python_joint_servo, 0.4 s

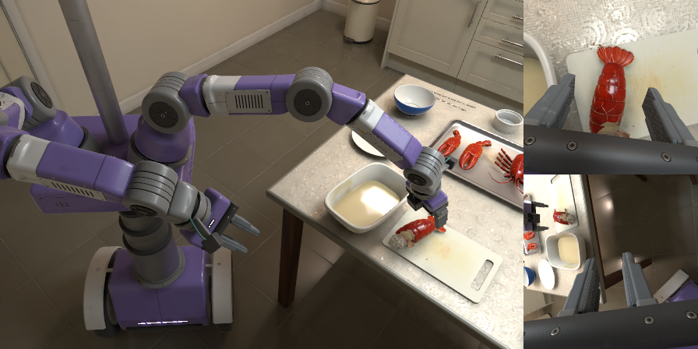R joints -20 66 47 79 143 -41 30, 368 335 297, -10 63 -77, 60 -58 -55, 30. L joints 76 53 7 51 140 -43 63, 167 817 99, -16 38 -91, 92 39 0, 82. Torso joints 243. Camera 809 344 930, -69 3 -72, 5 100 0
right.servo_j([-0.349, 1.157, 0.815, 1.374, 2.492, -0.715, 0.519])
right.gripper.move(0.030)
left.servo_j([1.321, 0.928, 0.131, 0.892, 2.445, -0.755, 1.102])
left.gripper.move(0.082)
torso.move(0.243)

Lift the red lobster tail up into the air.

right.servo_j([-0.348, 1.155, 0.815, 1.377, 2.492, -0.713, 0.519])
left.servo_j([1.300, 1.022, 0.106, 0.863, 2.414, -0.701, 1.160])
